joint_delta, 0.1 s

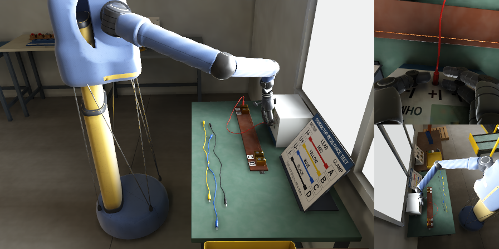R joints 71 40 -91 75 -68 -17 44, 884 -340 98, 13 -3 -99, 20 98 -1, 23, tips 0 -24 158, 15 22 160, -15 22 160. Torso joints 927. Base. Camera 100 -1806 1066, 16 84 -52, 98 -21 -3

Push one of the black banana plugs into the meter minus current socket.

R509516506539481497514502t500500500i500501500m500502500 B500500500
